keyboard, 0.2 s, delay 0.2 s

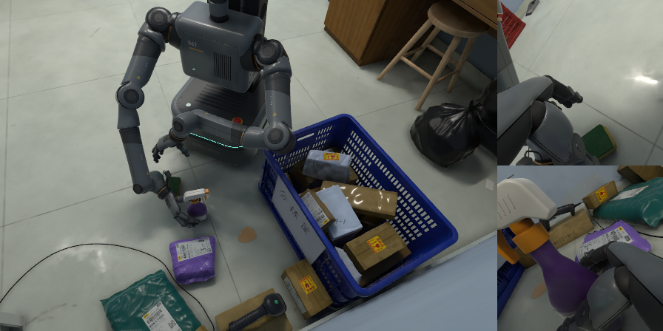R -159 1115 507, 91 41 2, 1 1 -100, 84, tips 17 -4 124, 28 96 125, 6 98 125, -17 99 121. L -268 1002 710, 12 99 -8, 99 -13 -6, 96, tips 17 13 122, 29 -101 125, 6 -107 124, -18 -107 121. Camera 1186, 4 83 55, 100 -5 0

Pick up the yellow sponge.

R> a6 r2 x1 L> d2 f4 s3 thumb 0 -3 1 index 0 4 0 middle 0 2 0 ring 0 2 0
